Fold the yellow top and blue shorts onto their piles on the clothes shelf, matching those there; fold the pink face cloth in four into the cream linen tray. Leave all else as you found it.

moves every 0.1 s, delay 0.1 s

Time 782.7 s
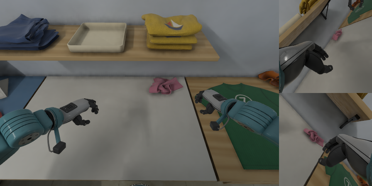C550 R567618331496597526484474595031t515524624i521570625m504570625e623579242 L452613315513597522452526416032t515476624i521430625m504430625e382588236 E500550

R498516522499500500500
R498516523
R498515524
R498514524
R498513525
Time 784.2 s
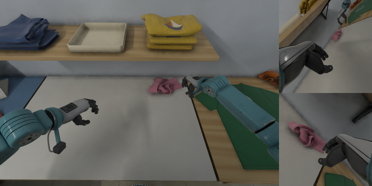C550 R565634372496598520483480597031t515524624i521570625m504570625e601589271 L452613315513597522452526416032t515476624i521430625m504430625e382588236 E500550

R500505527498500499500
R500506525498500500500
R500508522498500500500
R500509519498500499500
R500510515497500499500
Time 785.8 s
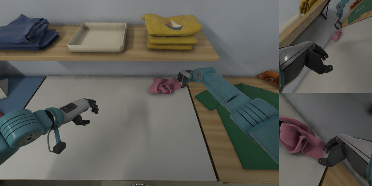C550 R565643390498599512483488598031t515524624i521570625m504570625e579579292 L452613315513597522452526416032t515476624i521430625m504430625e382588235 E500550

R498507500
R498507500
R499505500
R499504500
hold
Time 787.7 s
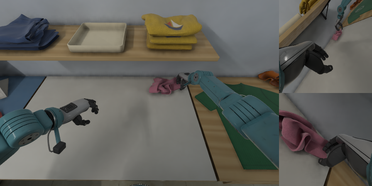C550 R564648391498599512483488598032t515524624i521570625m504570625e574578295 L452613315513597522452526416032t515476624i521430625m504430625e382588236 E500550

hold
R500504499
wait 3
R500504499t500506500i500496500m500495500
hold
Rt500507499i500496500m500495500
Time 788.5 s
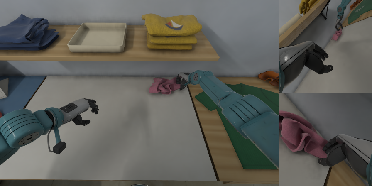C550 R564648391498599512483488598031t515524625i521569625m504569625e574578295 L452613315513597522452526416032t515476624i521430625m504430625e382588236 E500550

Rt500506499i500496500m500495500
Rt500505500i500496500m500495500
Ri500496500m500495500
Rt500504500i500496500m500495500
Rt500505500i500496500m500495500
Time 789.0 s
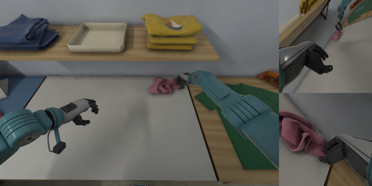C550 R564648391498599512483488598014t515532625i521562625m504560625e573578295 L452613315513597522452526416032t515476624i521430625m504430625e382588236 E500550

R500504499t500505500i500496500m500495500
Rt500505500i500496500m500495500
Rt500505500i500495500m500495500
Rt500506500i500495500m500494500
Rt500507500i500495500m500494500
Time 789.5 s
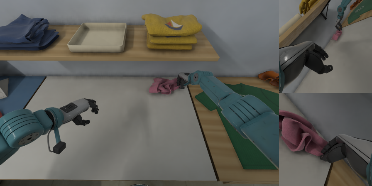C550 R564648391498599512483487598003t515536625i521557626m504553626e573578295 L452613315513597522452526416032t515476624i521430625m504430625e382588236 E500550

Ri500494499m500494499
Rt501504499i500492499m500498499
Rt501504498i500492498
R501504498t501511497i499495498m501495498
Rt502519494i498491496m501493497
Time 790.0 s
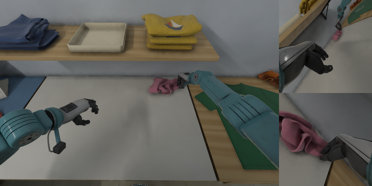C550 R564648391498599513483487598002t515535626i522553626m504552626e573578295 L452613315513597522452526416032t515476624i521430625m504430625e382588236 E500550

Rt502527490i498487494m501490495
Rt503528490i498485494
hold
R500505499
hold
hold
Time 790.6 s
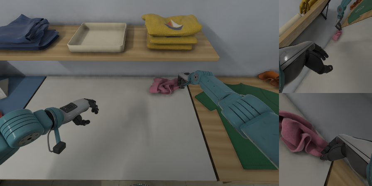C550 R564648391498599513483487598000t514537626i520554626m504552627e573578295 L452613315513597522452526416032t515476624i521430625m504430625e382588236 E500550

hold
R501497499
R501492496
R501487493
R500483491501500500500
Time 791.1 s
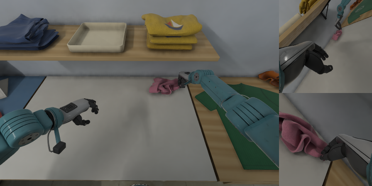C550 R564646390498599512483488598000t514537626i519554626m504552627e576579293 L452613315513597522452526416032t515476624i521430625m504430625e382588235 E500550

R499482488502500500500
R498484486503500501500
R497487486503500501500
R497490488
R498494493
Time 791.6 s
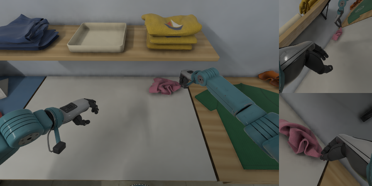C550 R563637384498599517483483597000t514537626i519554626m504552627e589584284 L452613315513597522452526416032t515476624i521430625m504430625e382588236 E500550

hold
hold
hold
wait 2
R499499495501500500500
R498498490
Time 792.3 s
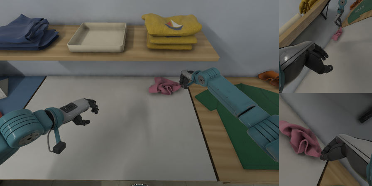C550 R563636383497599516483483597000t514537626i519554626m504552627e591585283 L452613315513597522452526416032t515476624i521430625m504430625e382588235 E500550

R498498485501499501500
R497497482501498501500
R496496478502498501500
R494494475502498501500
R493492471502498501500
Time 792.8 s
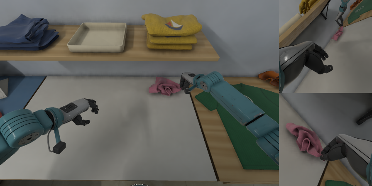C550 R561635375496598519481481596000t514537626i519554626m504552627e597588276 L452613315513597522452526416032t515476624i521430625m504430625e382588235 E500550

R492491469503497501500e519502478
R491490469503497500500
R490489469502497500500
R489488469502497501500
R488487469503496502500
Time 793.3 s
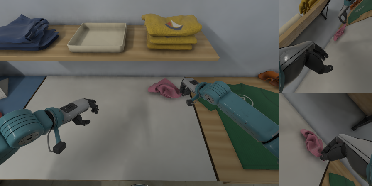C550 R557630359495597524477476594000t514537626i519554626m504552627e605590264 L452613315513597522452526416032t515476624i521430625m504430625e382588235 E500550

R487486469503496501500
R487484470503497501500
R485483471503497501500
R485482473503496501500
R485481476503496501500
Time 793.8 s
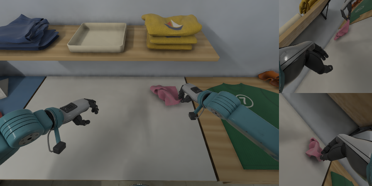C550 R551623345491595529473470591000t514538626i519554626m504552627e611590254 L452613315513597522452526416032t515476624i521430625m504430625e382588235 E500550

R485480480503496501500
R484478484503496502500
R484477487504497502500
R484474488504497502500
R484473489503497501500
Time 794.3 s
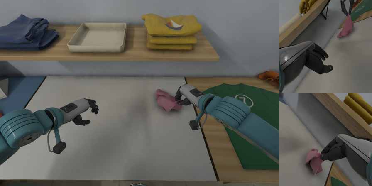C550 R542610333487593534467463587000t514538626i519554626m504552627e612590251 L452613315513597522452526416032t515476624i521430625m504430625e382588235 E500550

R486473492503497501500
R487475494503497501500
R489478496503497501500
R490481497502498501500
R492485498501498501500e498497511
